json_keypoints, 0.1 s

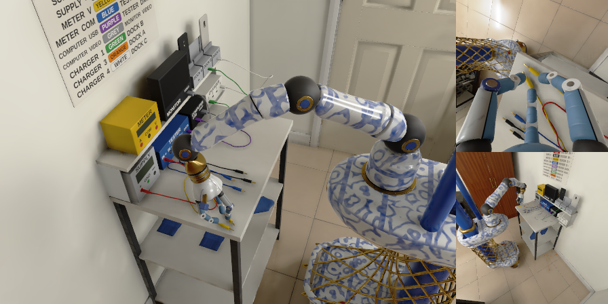R 498 297 870, -37 4 -93, 92 -10 -37, 25, tips 0 -20 147, 18 10 147, -18 10 146. Base. Camera 180 912 1749, 31 -67 -67, -92 -38 -4
{"arm": {"points": [542.5, 293.0, 981.0, 477.5, 299.6, 877.9, 519.0, 295.1, 861.2], "thumb": [0.0, -20.5, 146.8], "index": [17.6, 10.5, 146.7], "middle": [-17.9, 9.9, 146.2]}, "base": [0.0, 0.0, 0.000]}

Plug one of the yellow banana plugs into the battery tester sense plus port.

{"arm": {"points": [532.9, 296.3, 958.8, 468.4, 304.0, 855.5, 510.0, 299.1, 838.9], "index": [18.2, 11.0, 146.7], "middle": [-18.1, 10.2, 146.3]}}
